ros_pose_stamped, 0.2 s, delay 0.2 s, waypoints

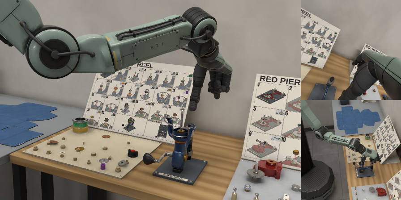R 786 191 207, 3 13 -99, 83 55 9, 81, tips 20 -13 147, 20 122 149, 7 52 89, -13 49 79. Base. Camera 360 -660 440, 28 93 -25, 96 -28 5
pose: {position: {x: 0.7863, y: 0.1906, z: 0.2074}, orientation: {x: -0.468, y: -0.881, z: -0.064, w: 0.020}}
gripper: {position: 0.0810}
thumb: {thumb_x: 0.0195, thumb_y: -0.0130, thumb_z: 0.1474}
index: {index_x: 0.0196, index_y: 0.1218, index_z: 0.1494}
middle: {middle_x: 0.0074, middle_y: 0.0522, middle_z: 0.0894}
ring: {ring_x: -0.0133, ring_y: 0.0486, ring_z: 0.0794}
base: {forward: 0.0000, left: 0.0000, turn_left: 0.000}

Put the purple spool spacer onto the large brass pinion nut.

pose: {position: {x: 0.7897, y: 0.1918, z: 0.1599}, orientation: {x: -0.440, y: -0.896, z: -0.066, w: 0.023}}
thumb: {thumb_x: 0.0196, thumb_y: -0.0130, thumb_z: 0.1471}
index: {index_x: 0.0198, index_y: 0.1238, index_z: 0.1488}
middle: {middle_x: 0.0074, middle_y: 0.0522, middle_z: 0.0895}
ring: {ring_x: -0.0134, ring_y: 0.0489, ring_z: 0.0789}
base: {forward: -0.0002, left: 0.0000, turn_left: 0.000}
